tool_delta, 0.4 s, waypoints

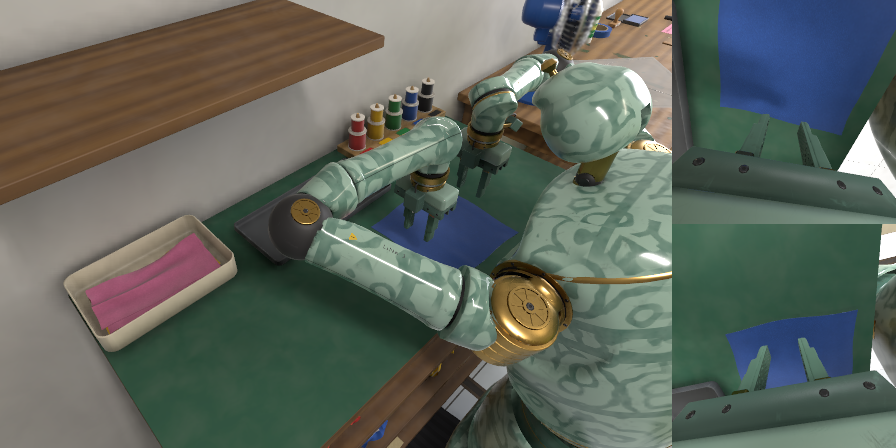R 298 614 760, 1 100 0, 69 -1 -72, 40. L 164 616 629, 0 100 0, 69 0 -72, 40. Base. Camera 1480, 0 69 72, 100 0 0

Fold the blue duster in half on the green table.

R501512552500499500500 L500505549 B500500500
